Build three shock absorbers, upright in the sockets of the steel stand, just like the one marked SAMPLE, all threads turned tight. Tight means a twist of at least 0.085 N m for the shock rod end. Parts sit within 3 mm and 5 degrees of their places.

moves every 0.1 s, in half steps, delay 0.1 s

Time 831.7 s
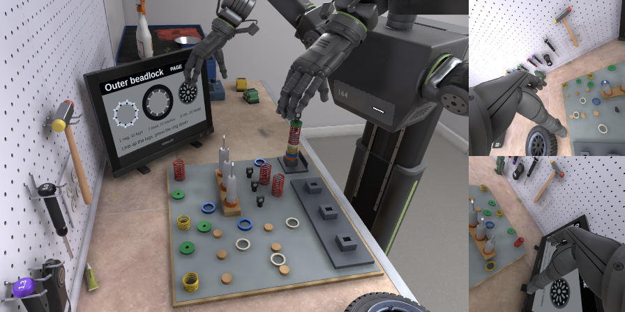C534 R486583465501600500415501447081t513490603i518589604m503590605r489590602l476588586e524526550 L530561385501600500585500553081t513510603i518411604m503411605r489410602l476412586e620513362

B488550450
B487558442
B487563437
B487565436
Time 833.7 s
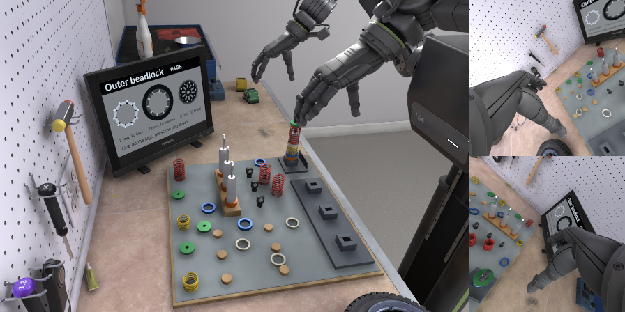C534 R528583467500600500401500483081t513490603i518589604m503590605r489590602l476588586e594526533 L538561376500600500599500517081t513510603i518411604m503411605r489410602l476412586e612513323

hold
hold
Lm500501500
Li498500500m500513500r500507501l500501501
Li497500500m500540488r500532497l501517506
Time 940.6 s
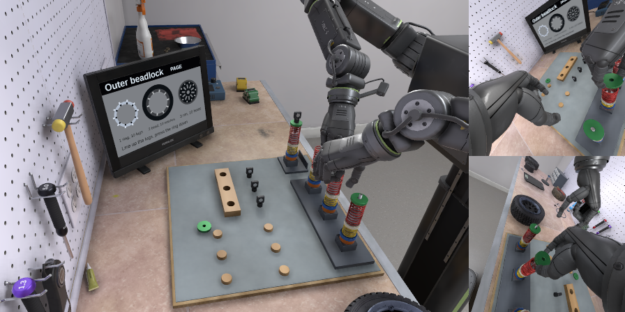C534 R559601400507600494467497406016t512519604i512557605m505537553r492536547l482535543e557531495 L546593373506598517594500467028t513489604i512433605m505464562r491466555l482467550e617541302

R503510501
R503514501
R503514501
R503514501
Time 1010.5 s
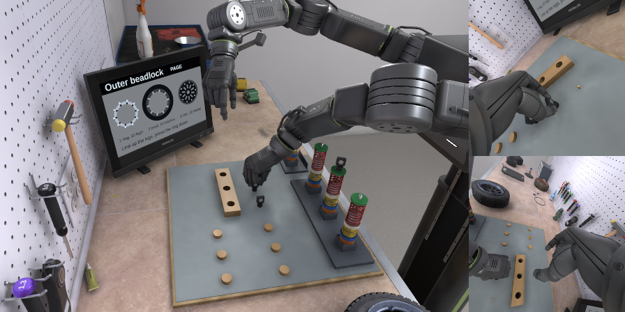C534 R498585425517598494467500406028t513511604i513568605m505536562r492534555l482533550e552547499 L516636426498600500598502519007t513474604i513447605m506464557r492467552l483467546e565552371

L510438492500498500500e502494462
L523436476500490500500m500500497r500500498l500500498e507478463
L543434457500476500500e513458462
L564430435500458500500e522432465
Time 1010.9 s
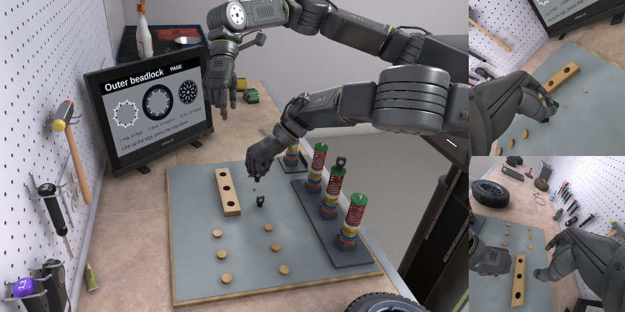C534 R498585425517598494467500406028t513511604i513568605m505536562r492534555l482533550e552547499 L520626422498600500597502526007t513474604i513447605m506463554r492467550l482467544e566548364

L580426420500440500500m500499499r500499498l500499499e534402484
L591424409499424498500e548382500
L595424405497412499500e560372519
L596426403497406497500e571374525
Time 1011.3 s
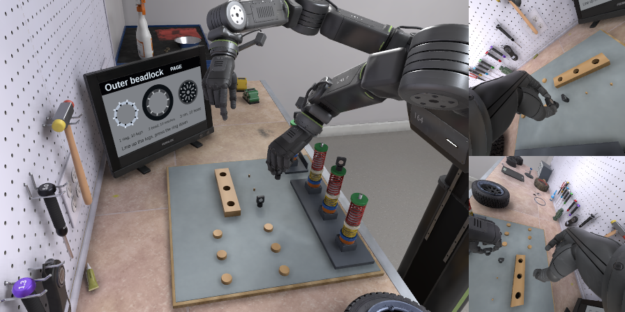C534 R498585425517598494467500406028t513511604i513568605m505536562r492534555l482533550e552547499 L534614407498600500578502563007t513474604i513447605m506463553r492466548l482466544e573531362

L596426401497404497500e581378530
L596428401499406498500e587388523
L598430400499412498500e591400513
L596434403497424499500e590416494
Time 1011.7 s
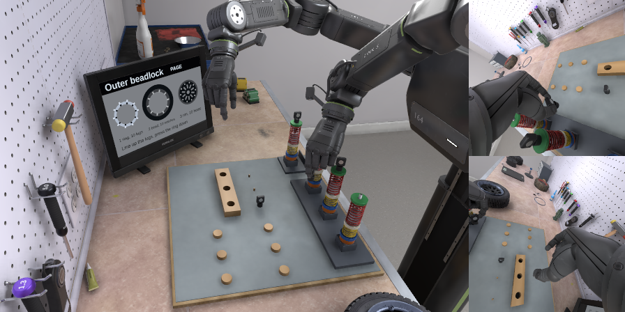C534 R498585425517598494467500406028t513511604i513568605m505536562r492534555l482533550e552547499 L547604394499600499543502590007t513474604i513447605m506463553r492466548l482466544e587512365

L593440404497442499500r499499499l500499499e585434470
L581456418499460498500e569456457
L562476436499478498500
L541496457
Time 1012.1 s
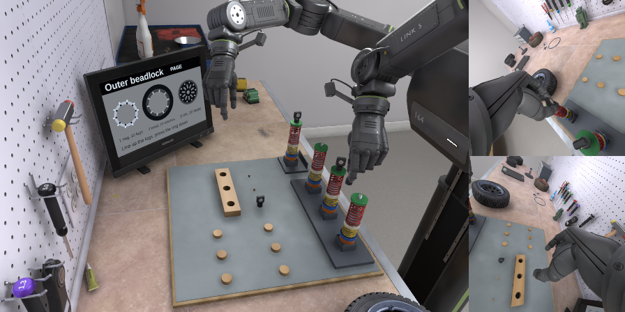C534 R498585425517598494467500406028t513511604i513568605m505536562r492534555l482533550e552547499 L561596380499600498518502598007t513474604i513447605m506463553r491465547l482465543e600502360

L523504478r500499500
L510506492
L504504498
L502504499
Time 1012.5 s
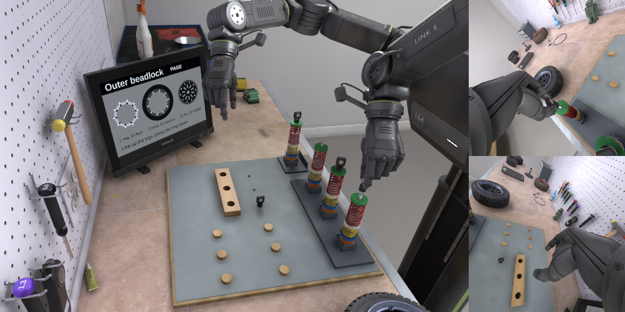C534 R498585425517598494467500406028t513511604i513568605m505536562r492534555l482533550e552547499 L563597377500600498516502599007t513474604i513447605m506463553r491465547l482465543e601502358

hold
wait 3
L504500498
L503502497
L503504497
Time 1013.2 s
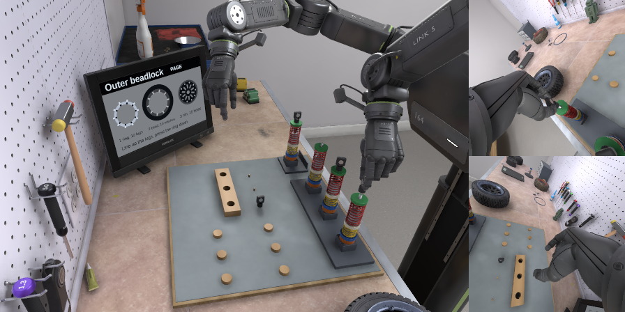C534 R498585425517598494467500406028t513511604i513568605m505536562r492534555l482533550e552547499 L563597377500600498516502599007t513474604i513447605m506463553r491464547l482465543e601502358

hold
L504504498
L504506498
L504510498
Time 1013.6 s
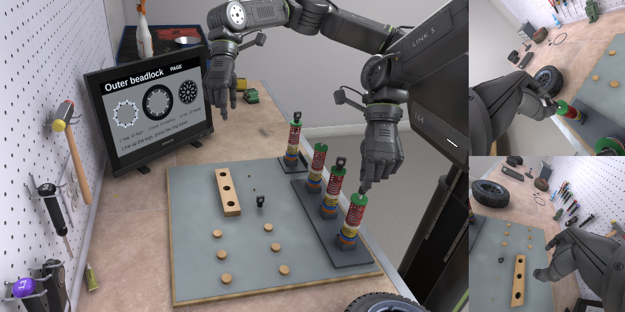C534 R498585425517598494467500406028t513511604i513568605m505536562r492534555l482533550e552547499 L563598377500600498516502599007t513474604i513447605m506463553r491464547l482465543e600502359

L502512499
L502512499
L502512499
L502510499
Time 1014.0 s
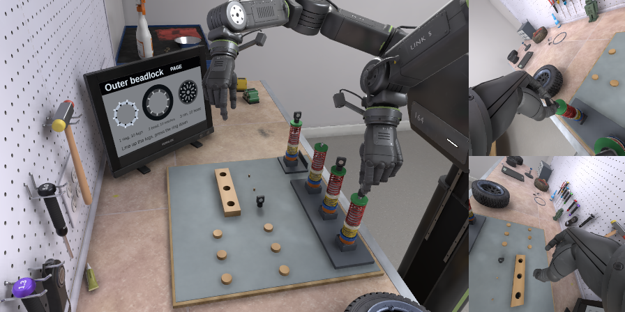C534 R498585425517598494467500406028t513511604i513568605m505536562r492534555l482533550e552547499 L563600377500600498516502599007t513474604i513447605m506463553r491464547l482465543e599503359

hold
L504498498
hold
hold
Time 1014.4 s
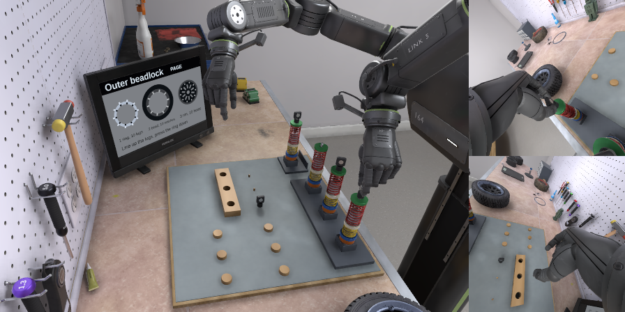C534 R498585425517598494467500406028t513511604i513568605m505536562r492534555l482533550e552547499 L563600377500600498516502599007t513474604i513447605m506463553r491464547l482465543e598503359

L502500499
hold
hold
R516520491501510502500t500502500i500498500
R528544484502524504500
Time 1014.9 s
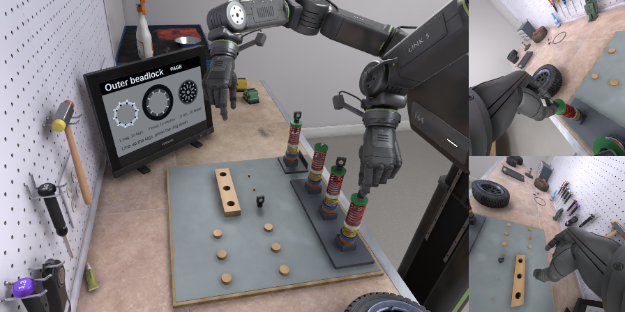C534 R498586424517598494466500406028t513511604i513567605m505536562r492534555l482533550e552547499 L563600377500600498516502599007t513474604i513447605m506463553r491464547l482465543e598503359

R543578474504548509500t500506500i500494500m500500499r500500499l500500499
R554598467505570511500t500502500i500498500m500500501r500499500l500499500e523454519
R558604468507580512500t500502500i500498500m500500501e521428487 L504500498
R559600470506582510500t500507499i500493499m500500499r500500499l500500499e509434459
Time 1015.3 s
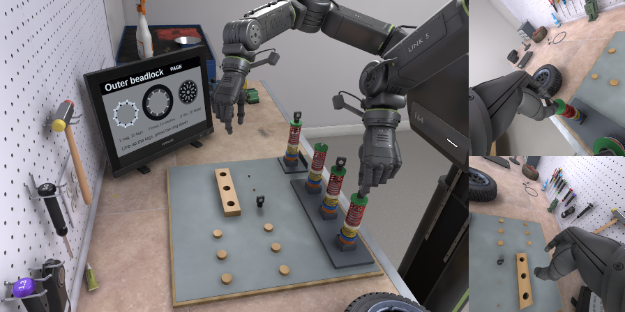C534 R504598421510599494442501419022t513515604i513563605m505536562r492534555l482533550e555542503 L563600377500600497516502599007t513474604i513447605m506463553r491464547l482465543e598503359

R559600470508584510500t500501500i500498500m500501500r500501500l500501500e488478444 L503500497503500501500
R557608466509588511500i500501500e468520427
R553612461509586511500i500503500m500500501r500500501l500500501e458546407
R547610462507572512500 L502500499500500500500
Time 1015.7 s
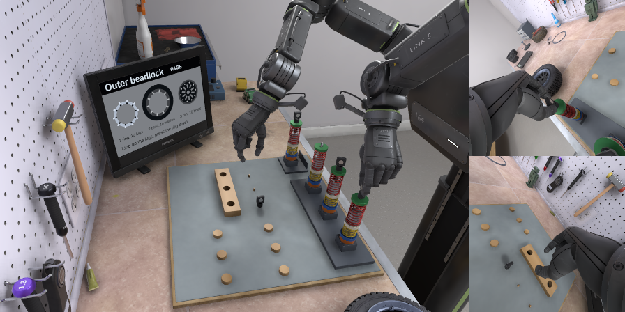C534 R513616416503600497411502454020t513517604i513562605m505537562r492534555l482533550e552541492 L563600377500600498516502599007t513474604i513447605m506463553r491464547l482465543e598503359

R540600466504552509500
R530580477
R519556488
R509530496
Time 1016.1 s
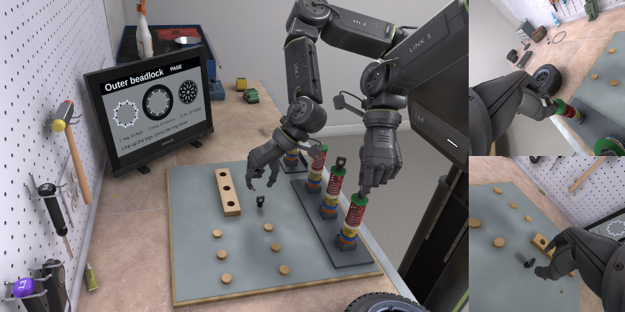C534 R519632411498600500402498480021t513516604i513563605m505537563r492534555l482533550e548550481 L563600377500600498516502599007t513474604i513447605m506463553r491464547l482465543e599503359

hold
hold
hold
hold
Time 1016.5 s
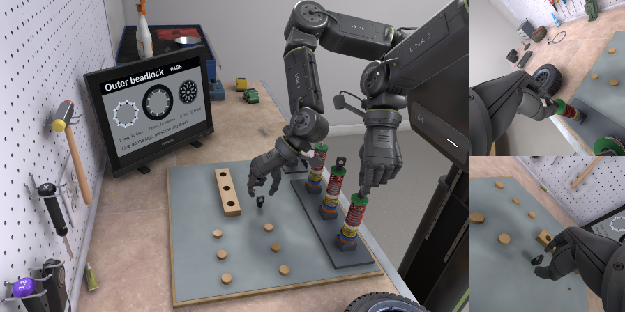C534 R520634411498600499402498481021t513516604i513563605m505537563r492534555l482533550e547551481 L563600377500600498516502599007t513474604i513447605m506463553r491464547l482465543e599503359

hold
hold
R501498502
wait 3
R500510500t500503500i500499500
R498520501t500505500i500496500e497512488
R498524501t500505500
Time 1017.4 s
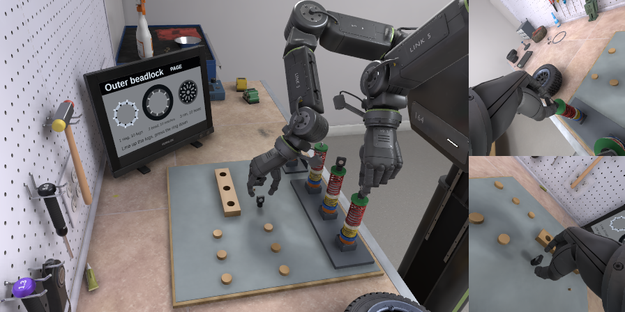C534 R519636411498600499402498481018t513518604i513561605m505537563r492534555l482533550e547552480 L563600377500600498516502599007t513474604i513447605m506463553r491464547l482465543e599503359

R500522500t500505500i500496500
Rt500504500i500496500
Rt500504500i500496500
Rt500504500i500496500
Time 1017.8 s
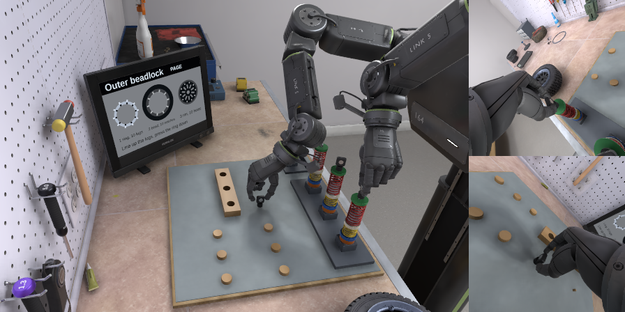C534 R519638411498600499402498481011t513524604i513557605m505537563r492534555l482533550e547553479 L563600377500600498516502599007t513474604i513447605m506463553r491464547l482465543e599503359

Rt500504500i500496500
Rt500499500i500496500
Rt500504499i500496499
Rt500509497i501492497m500500498r500500498l500500498
Rt501515495i502489496m500500497l501500498
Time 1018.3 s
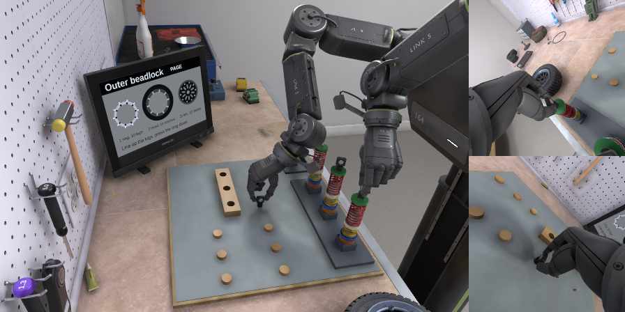C534 R519638411498600499402498481009t513524605i513554605m505537562r492534555l482533550e547553479 L563600377500600498516502599007t513474604i513447605m506463553r491464547l482465543e599503359

Rr500500497
Ri502488496m500500497l501501498
R503488501m500500497r500500498
R503466501r500500498l500500498
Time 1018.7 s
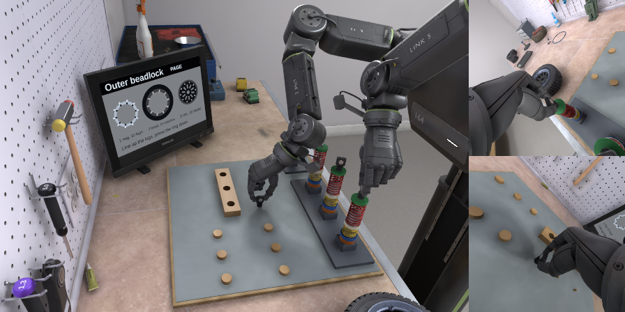C534 R519638411498600499402498481006t513526604i513554605m506537559r492534553l483533547e547553480 L563600377500600498516502599007t513474604i513447605m506463553r491464547l482465543e599503359

R503442501500494500500t502512497m500500497r500500498l500500498
R504426500500484500500
R512418504500460500500m500500497r500500498l500500498e521442546
R523416508500428500500e530436568
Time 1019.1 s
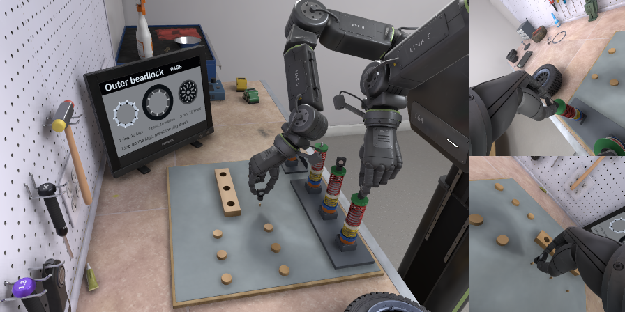C534 R519628411498600499404498473007t513526604i513554605m506537555r492534550l482534545e549547484 L563600377500600498516502599007t513474604i513447605m506463553r491464547l482465543e599503359

R536420514500400500500e535450592
R542428518499384498500m500501498r500501498l500501499e537466597
R544438519499380498500e532490590
R540446514498382501500e523516577
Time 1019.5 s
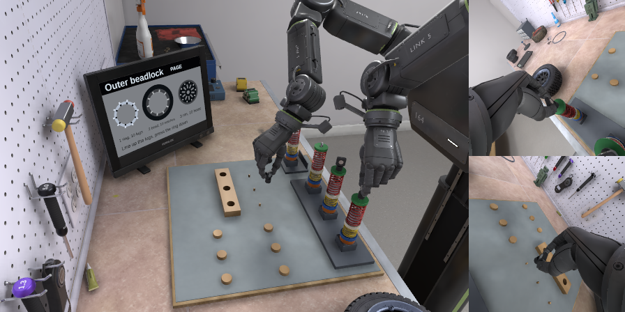C534 R524617413499600500429499430007t513526604i513554605m506537553r492534548l482534544e555540498 L564600377500600498516502599007t513474604i513447605m506463553r491464547l482465543e599503359

R539452512496386502500e510552567
R541456511496384500500r499501499l500501499
R546458514497380499500 L502500499
R550458516497376497500
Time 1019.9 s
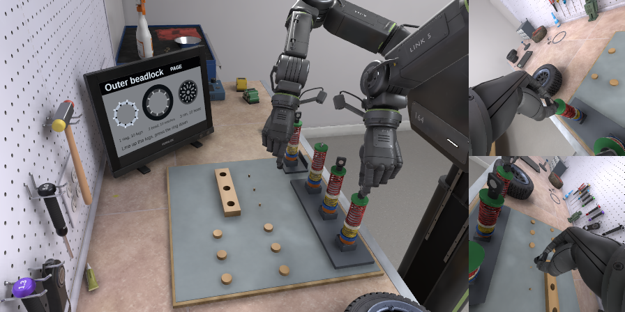C534 R531610416499600499485499401007t513526604i513554605m506538552r492535547l482535543e556549508 L563600377500600498516502599007t513474604i513447605m506463553r491464547l482465543e599503359

R554458517497372497500e481556484
R560458519498372496500e479526465
R567456520498374496500e479506453
R574452524499378498500e482484451
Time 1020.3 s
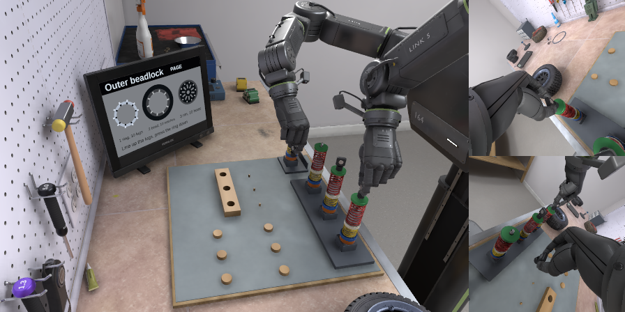C534 R539603419501600498552498415007t513526604i513554605m506538552r491535547l482535543e553555505 L563600377500600498516502599007t513474604i513447605m506463553r491464547l482465543e599503359

R580454526499390498500e492458458
R575464526501424497500e503446475
R563480522501458497500e510450492
R540494514
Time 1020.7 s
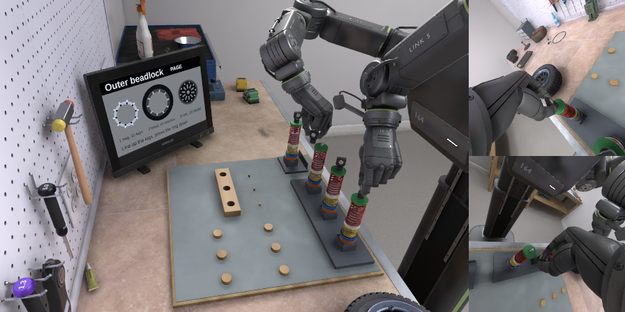C534 R552596423502600498590498457007t513526604i513554605m506538552r491535547l482535543e553548501 L563600377500600498516502599007t513474604i513447605m506463553r491464547l482465543e599503359

R520502507
hold
R502504499
hold
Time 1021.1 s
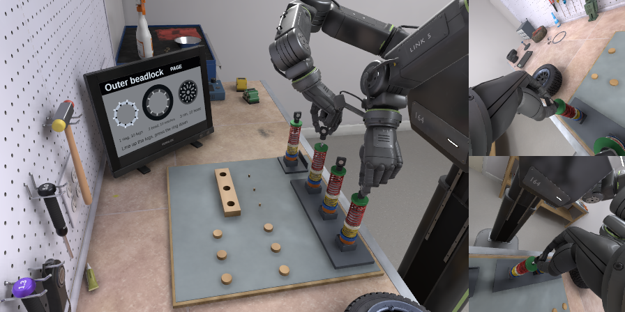C534 R554596424503600499591497459007t513526604i513554605m506538552r491535547l482535543e553546501 L563600377500600498516502599007t513474604i513447605m506463553r491464547l482465543e599503359

hold
hold
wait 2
R504502498
R505504496
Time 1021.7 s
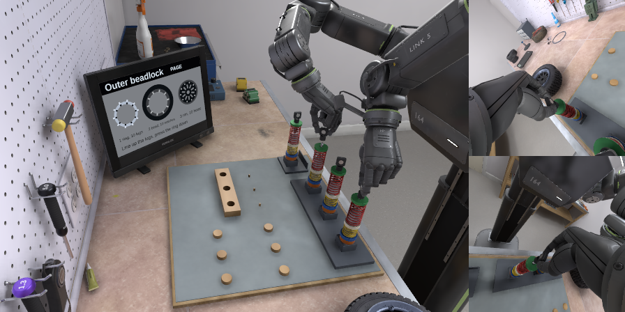C534 R554597424503600499591497459007t513526604i513554605m506538552r491535547l482535543e553546501 L563600377500600498516502599007t513474604i513447605m506463553r491464547l482465543e599503359

R505504496
hold
R502504499
R502508499t500513496r500501500
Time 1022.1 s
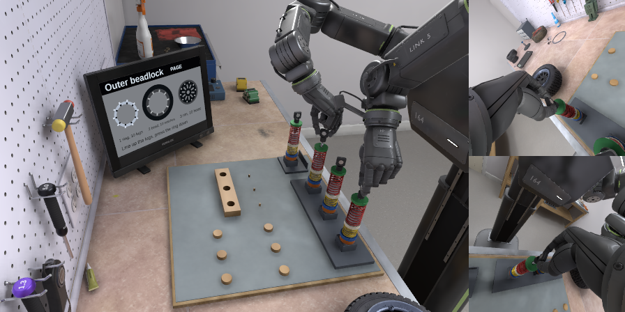C534 R554597424503600499591497459007t513526604i513554605m506538552r491535547l482535543e553547501 L563600377500600498516502599007t513474604i513447605m506463553r491464547l482465543e599503359

R502510499
R502512499
R504512498
R504512500
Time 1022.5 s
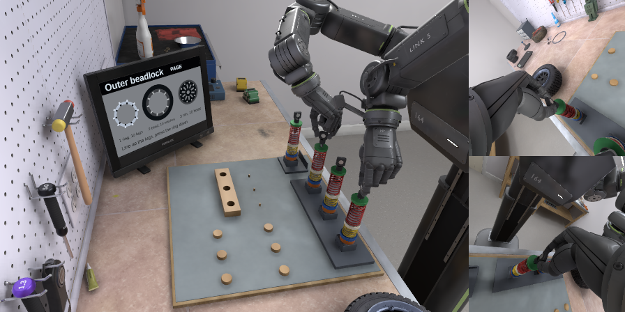C534 R554599424503600499591497459007t512526604i513554605m506538552r491536547l482535543e553548501 L563600377500600498516502599007t513474604i513447605m506463553r491464547l482465543e599503359

R504508500 Lt501488497
R502504499
R502498499
hold
hold
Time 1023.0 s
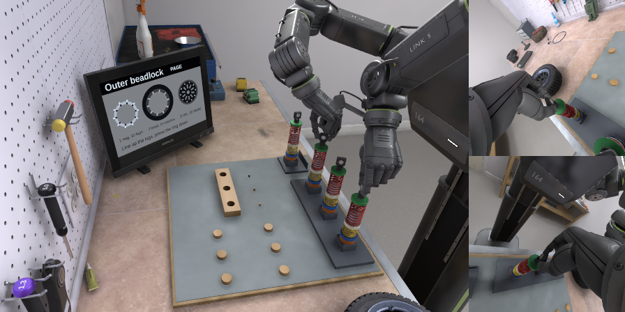C534 R554600424503600499591497459007t512526604i513554605m506538552r491536547l482535543e553548501 L563600377500600498516502599007t513474604i513447605m506463553r491464547l482465543e599503359

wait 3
R502500499503522501500t503515495i502486496 L502500499502522499500t502486496i503515495
R502500499504548505500t503516494i502485495 L502500499506548498500t502484495i503517494
R504500498512584513500t503517494i502484495e531462546 L501500497515584494500t502483494i503518493e522514400
R507500497519612520500 L501500497523612488500e530544339
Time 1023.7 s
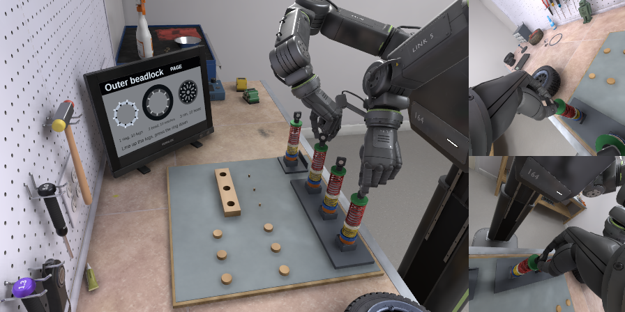C534 R554600424500600501580501440006t512527604i513554605m506538552r491536547l482535543e555546504 L563600377501600501537499593007t514475604i513447605m506463553r491464547l482465543e601503354

R506500493529630523500 L498500496529632480500e535580300
R504500490534638519500 L498500494526640474500e537612297
R501500491532642511500 L497500497520640475500e533628327
R497500497526642505500e548390448 L497500499511640478500t500482494i503516495
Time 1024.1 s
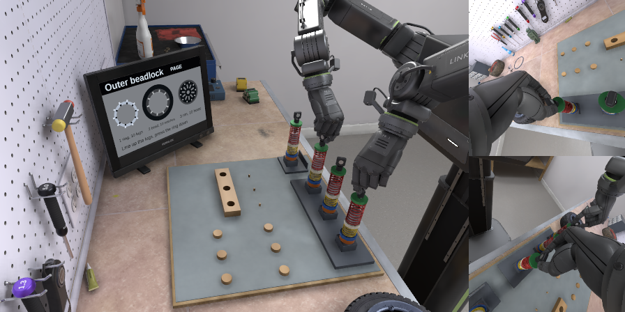C534 R555600423497598521518521404007t513526604i513553605m506538552r491536547l482535543e563528504 L563600377519598508589479541008t515476605i513449604m506463553r491464547l482465543e606518322

R496500502518642501500e534430460 L499500503505640485500
R498500505509642501500e518462471 L500500506501642493500
R499500507503644501500e515468468 L504500509501642497500
R498498505501644502500 L505500507500642500500
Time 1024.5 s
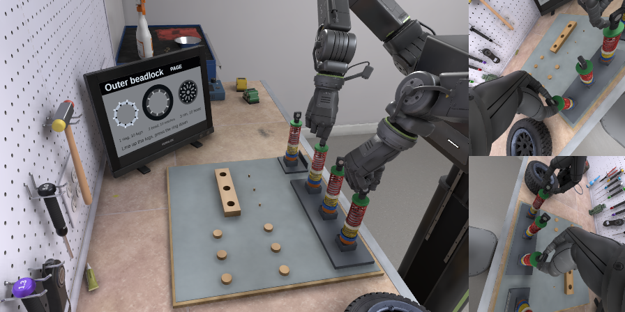C534 R554600423514596525453528417008t513525605i513553605m506538552r491536547l482535543e568518499 L563600377526596493593473475009t515476605i514449605m506463553r491464547l482465543e610530310

R500498504500644500500 L506500504500642500500
R500500504500644500500e514462434 L508500503500642500500
R500500504500644500500 L508500503500642500500
R502500506501642502500 L508500503499642498500
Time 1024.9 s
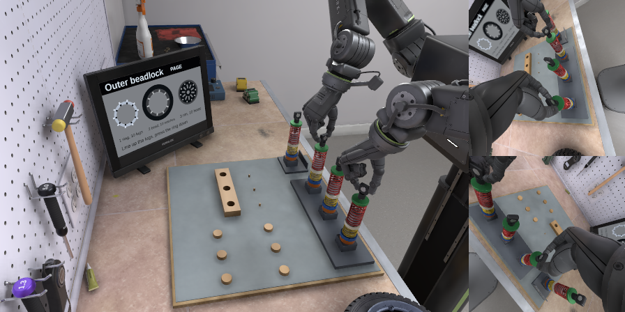C534 R554600424527596507407528476008t513525605i513553605m506538552r491536547l482535543e571511490 L563600377512596476547473416009t515477605i514449605m506463553r491464547l482465543e608538307

R503500507501642502500 L508500503499642498500e455522516
R505500507500636500500 L509500501499636498500
R506500504500600500500 L507500501499600498500e463502521
L505500502499556498500
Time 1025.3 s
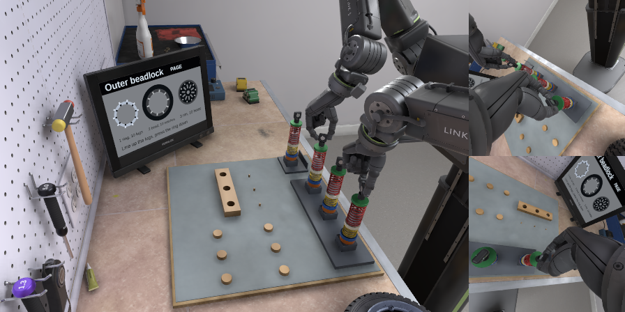C534 R554600424523596486417527549008t513525605i513553605m506538552r491536547l482535543e574508478 L564601377492596474475473407009t515477605i514449605m506463553r491464547l482465543e602542309

hold
hold
hold
R502500499499500498500
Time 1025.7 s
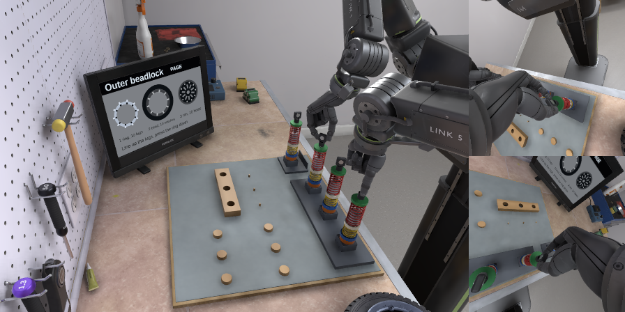C534 R554600424520596483425526561008t513525605i513553605m506538552r491536547l482535543e574507477 L564601377488596476460474412009t514477605i514449605m506463553r491464547l482465543e601542310

hold
Ri502486495
R503500501t501510497i501493498 Lt500490497i501508497
Rt500501500i500500501 Lt501500500i500501500
R503500503t500499500i500501500 Lt500501500i500499500
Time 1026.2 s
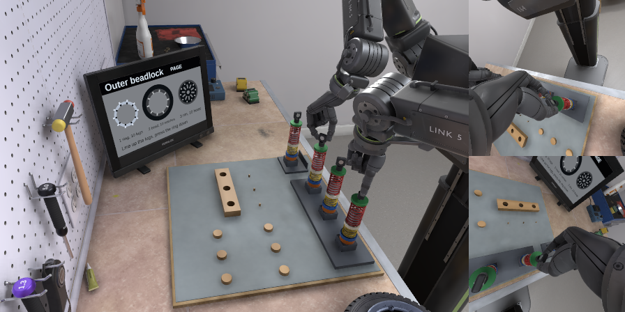C534 R554600424521596483426527561009t513524605i513553605m506538552r491536547l482535543e574507477 L564601377489596476460474412010t514478605i514449605m506463553r491464547l482465543e601542310

R503500503499498498500t500499500i500502500 L504498500498498501500t500501500i500498500
R503498503500486500500t500498500 L503498503498486501500t500501500i500498500
R503498501500464500500t500498500i500502500 L502498504500464500500t500502500i500497500
R502498499500430500500t500497500i500503500e492510533 L499498503500430500500t499503499i500494500m500501503r500500501l500500502
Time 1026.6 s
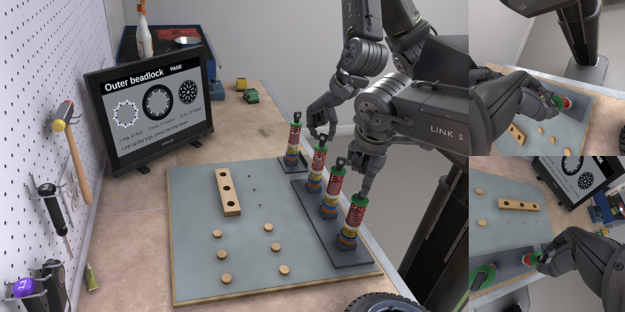C534 R554600424523596486419527553013t512521605i513556605m506538552r491536547l482535543e573508478 L564601377491596474470473408014t515480605i514445605m506463553r491464547l482465543e601541310

R501500497499396498500t500496499m500500502r500499501l500499501 L499498503500396500500i499495500m500501506r500501505l500501503e534480488
R501500497499370498500t500498499m500499505r500500503 L498498501500370500500t499501499m499501507l500502505
R503500497500358500500t500499500m500498506r500499503l500498504e477540581 L496498502502358499500t499499500r500501503e541462494
R504498498500352500500m500499506r500498504l500499503 L496498502502354499500t499499500m500500504r500500502l500500503
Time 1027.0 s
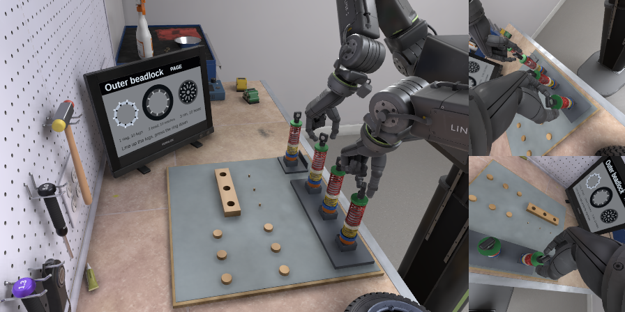C534 R555601424528596502404528498016t512519604i513558605m506536557r491536549l481534544e570512488 L564601377508596473527472408017t514482604i513441605m505464560r491466552l482467547e607538308

R504498498498352501500i500501500m500500505r500498505l501499505e475556577 L498498501502352499500m500500502r500500502l501500501e521468504
R504498498498352501500t500501500m500500502r500499504 L499498498502350499500l501500501
R504500498498352501500m500500502r500500503l501499503 L499500498502350499500m500499501r500500502l501500501
R506500498498350501500 L498500496502350499500l500500501
